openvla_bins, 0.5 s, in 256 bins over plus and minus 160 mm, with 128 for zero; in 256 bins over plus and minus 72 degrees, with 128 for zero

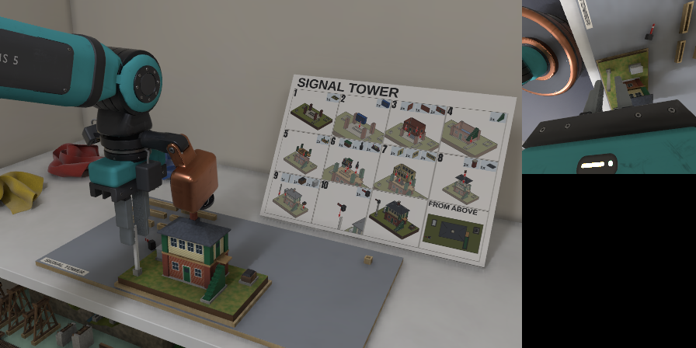R -187 85 745, -2 93 36, 44 -32 84, 22. Camera 450, 2 -93 -36

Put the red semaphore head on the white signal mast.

128 108 122 128 122 126 50
